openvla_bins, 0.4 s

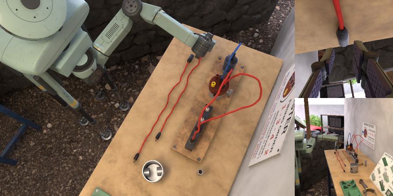R 321 -307 1272, 35 -34 87, -85 -52 14, 32. Camera 1145, -11 -38 -92

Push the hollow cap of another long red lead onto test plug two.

128 128 129 129 128 128 68
